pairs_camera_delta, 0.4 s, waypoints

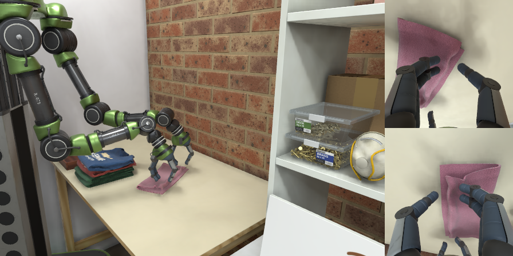R -123 213 1221, 0 96 27, -95 -8 31, 40, tips 0 -29 145, 12 28 146, -12 28 146. L -54 164 1393, 1 96 27, 100 -1 1, 33, tips 0 26 145, 12 -25 146, -12 -24 146. Base. Camera 587, 0 -96 -27

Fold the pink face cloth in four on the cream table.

R: position x=+0 y=-28 z=-8 rotation rx=-0.5 ry=+0.1 rz=-0.2 grip=-1 thumb thumb_x=+0 thumb_y=+0 thumb_z=+0 index index_x=+0 index_y=-1 index_z=+0 middle middle_x=+0 middle_y=+0 middle_z=+0 | L: position x=+0 y=-28 z=-7 rotation rx=+0.1 ry=+0.1 rz=-0.3 thumb thumb_x=+0 thumb_y=+1 thumb_z=+0 index index_x=+0 index_y=+0 index_z=+0 middle middle_x=+0 middle_y=-1 middle_z=+0 | base forward=+0 left=+0 turn_left=+0.0
